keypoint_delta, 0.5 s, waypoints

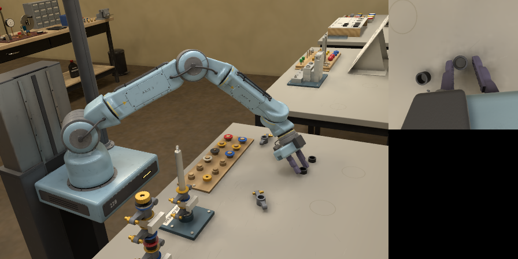R 308 646 1016, 41 77 -49, -76 0 -65, 33. Base. Camera 666, -4 43 90, 100 9 0

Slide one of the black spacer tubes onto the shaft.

R500501499486499489512499511
